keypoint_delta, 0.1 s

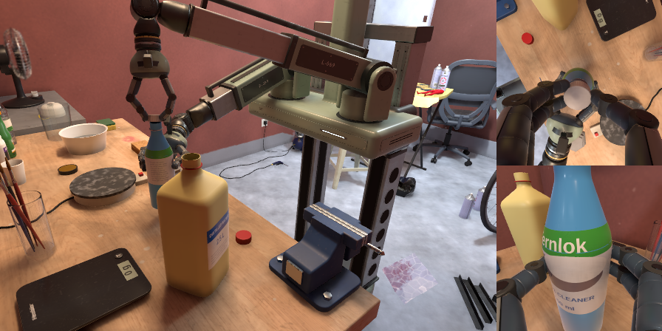R -223 368 774, -7 11 -99, -100 0 7, 61, tips 0 -41 145, 12 37 146, -12 38 146. L -225 238 776, 5 96 -27, -98 0 -18, 23, tips 0 20 144, 12 -19 146, -12 -21 146. Camera 529, 1 43 90, 100 -1 0

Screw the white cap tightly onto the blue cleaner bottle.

R500500500485500501515500499t500524495i500478496m500478496 L502502491512501509484502504t500479491i500517494m500517494
